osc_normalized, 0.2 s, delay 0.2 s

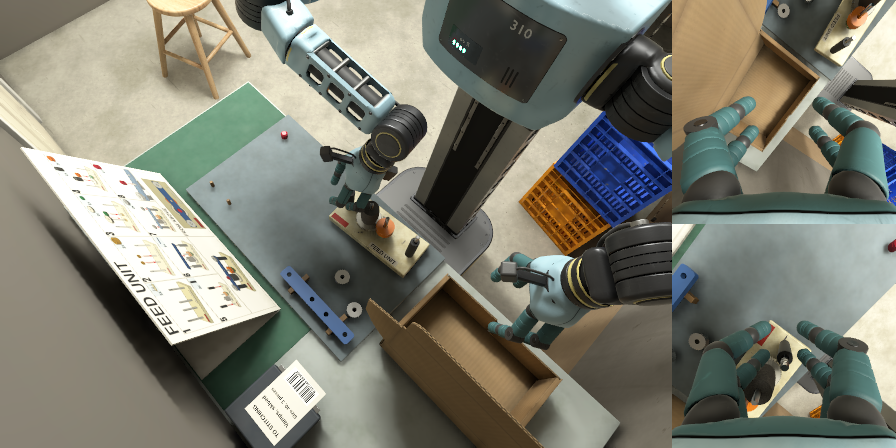R 386 -54 98, 25 -27 -93, -73 -68 0, 26, tips 19 -21 131, 19 21 131, -19 24 132, -19 -25 132. L 395 291 247, 14 -20 -97, -81 -58 0, 58, tips 19 37 131, 19 -37 131, -19 -38 131, -19 38 131. Base. Camera 673 217 847, -28 -28 -92, -73 69 1

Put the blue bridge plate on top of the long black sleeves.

[-0.001, -0.012, 0.096, 0.000, 0.000, 0.000, 0.54, 0.000, 0.000, 0.000, 0.000, 0.000, 0.000, 0.000, 0.000, 0.000, 0.000, 0.000, 0.000, 0.020, -0.091, -0.018, 0.011, 0.015, 0.181, 0.19, 0.000, -0.069, 0.003, 0.000, 0.071, 0.001, 0.000, 0.071, 0.000, 0.000, -0.075, 0.000, 0.000, 0.000, 0.000]
